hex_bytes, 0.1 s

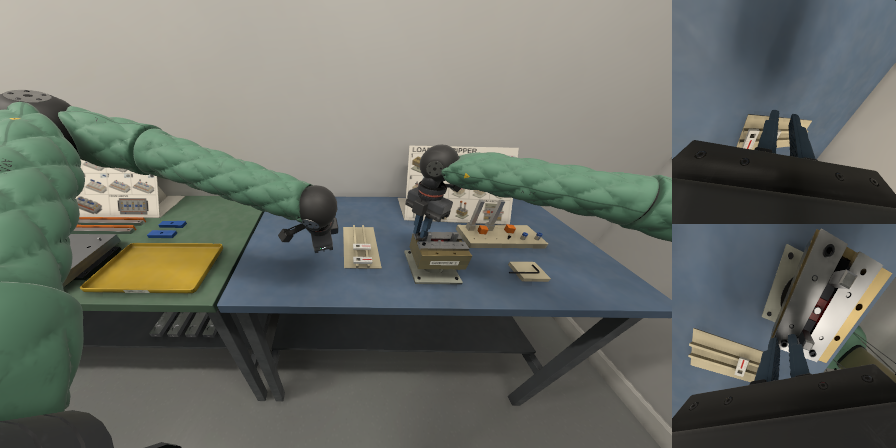R 251 407 530, 0 100 0, 58 0 -82, 14. L -41 422 501, 0 87 50, -19 -49 85, 15. Base. Camera 536, 0 58 81, 100 0 0

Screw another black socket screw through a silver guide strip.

8027FF805805801563E07800800800800800800DBF800800800
